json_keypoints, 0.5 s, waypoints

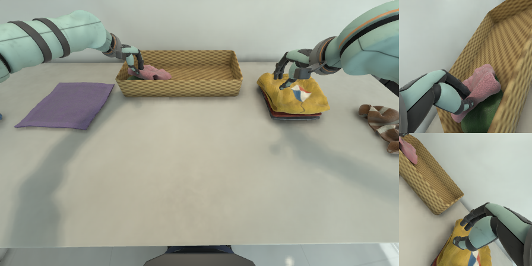R 615 -229 153, 20 2 -98, 97 11 20, 24, tips 13 21 105, 18 58 105, 3 58 105. L 782 234 83, 7 -3 -100, -93 37 -7, 5, tips 10 -32 103, 16 -48 105, 3 -51 105. Base. Head 0 34. Camera 258 0 399, 58 0 -81, 0 -100 0
{"right": {"points": [590.2, -231.8, 270.6, 593.2, -231.9, 148.6, 636.0, -227.1, 157.6], "thumb": [12.8, 21.2, 104.7], "index": [17.7, 57.8, 105.0], "middle": [3.3, 57.9, 105.0]}, "left": {"points": [774.2, 237.7, 203.0, 770.9, 238.7, 82.4, 793.7, 229.6, 84.2], "thumb": [9.7, -32.1, 103.4], "index": [16.3, -47.9, 105.0], "middle": [3.2, -50.9, 105.4]}, "base": [0.0, 0.0, 0.000], "head": [-0.001, 0.600]}

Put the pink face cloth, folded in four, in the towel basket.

{"right": {"points": [590.3, -231.7, 270.6, 593.3, -231.8, 148.6, 636.1, -226.9, 157.6], "thumb": [12.9, 21.0, 104.7], "index": [17.7, 58.5, 105.0], "middle": [3.2, 58.4, 105.1]}, "left": {"points": [773.5, 237.5, 201.7, 770.1, 239.3, 81.3, 788.7, 231.8, 82.4], "thumb": [14.9, -49.3, 96.0], "index": [16.6, -36.6, 100.3], "middle": [3.8, -43.7, 102.3]}, "base": [0.0, -0.2, 0.000], "head": [-0.001, 0.601]}
